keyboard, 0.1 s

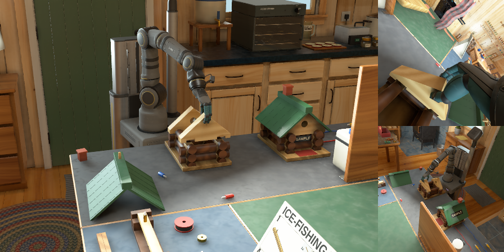R 64 581 1611, 0 100 0, 31 0 -95, 28, tips 13 19 105, 17 59 106, 4 60 105. Base. Camera 1573, 0 35 94, 100 0 0

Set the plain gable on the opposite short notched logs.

> a1 w1 x15
